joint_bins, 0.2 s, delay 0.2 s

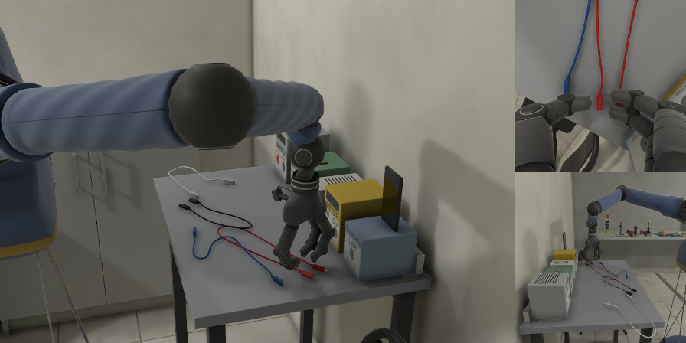R joints 118 55 -126 115 -72 8 121, 670 -381 34, -1 0 -100, 90 43 -1, 26, tips 0 -25 159, 15 24 160, -15 24 160. Torso joints 574. Camera 181 -1455 778, 31 86 -41, 94 -34 0

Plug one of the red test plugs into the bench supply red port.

126 133 127 134 134 115 122 34 128 128 128 128 127 128 128 128 128 128
